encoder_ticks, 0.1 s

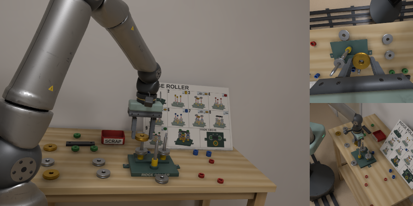R joints 3 18 5 111 -2 51 -44, 497 10 974, 0 0 -100, -72 69 0, 49. Torso joints 493. Base. Camera -213 -494 1319, 81 53 -25, 57 -81 12
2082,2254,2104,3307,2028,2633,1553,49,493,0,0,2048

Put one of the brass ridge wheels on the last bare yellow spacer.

2116,2278,2093,3248,2030,2667,1507,38,493,0,0,2048
